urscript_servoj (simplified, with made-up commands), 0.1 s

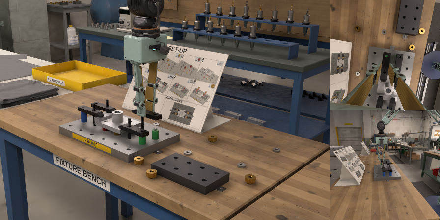R joints 5 44 92 0 44 85, 870 -76 974, 0 0 -100, -100 0 0, 27. Torso joints 159. Camera -124 -1056 1436, 70 63 -32, 67 -74 1
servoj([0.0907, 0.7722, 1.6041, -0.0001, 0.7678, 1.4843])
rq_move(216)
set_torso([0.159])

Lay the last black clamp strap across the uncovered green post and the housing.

servoj([0.0906, 0.7839, 1.6106, -0.0003, 0.7475, 1.4846])
rq_move(255)
